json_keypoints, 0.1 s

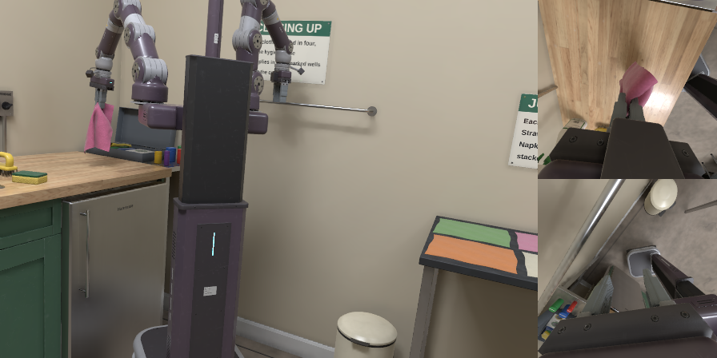R 171 -389 1273, 0 0 -100, -100 -1 0, 54. L 495 320 1179, 7 7 -99, -77 -63 -10, 9. Base. Camera -1562 478 1270, 88 -43 -18, -42 -90 9
{"right": {"points": [171.2, -388.6, 1392.8, 207.6, -388.5, 1272.7, 134.1, -389.0, 1272.9]}, "left": {"points": [486.6, 311.7, 1298.0, 484.4, 311.0, 1177.1, 506.6, 329.0, 1180.0]}, "base": [0.0, 0.0, 0.000]}

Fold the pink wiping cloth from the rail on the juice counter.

{"right": {"points": [170.7, -388.5, 1392.8, 207.3, -388.4, 1272.8, 133.8, -388.9, 1272.9]}, "left": {"points": [498.6, 290.5, 1298.1, 498.1, 290.6, 1177.5, 517.7, 305.1, 1179.9]}, "base": [1.0, 1.8, 0.033]}
